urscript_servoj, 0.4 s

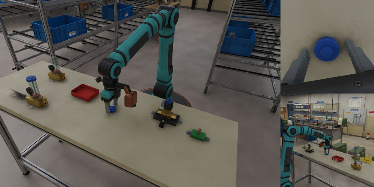R joints 25 5 105 0 70 -100, 629 -267 21, 0 0 -100, -97 26 0, 64. Base. Camera 1328 -41 620, -82 -10 -57, -15 99 5
servoj([0.4408, 0.0802, 1.8339, 0.0043, 1.2237, -1.7496])
rq_move(106)
set_base([0.000, 0.000, 0.0000])

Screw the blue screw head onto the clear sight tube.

servoj([0.4404, 0.0827, 1.8433, 0.0047, 1.2123, -1.7496])
set_base([0.000, 0.000, -0.0001])
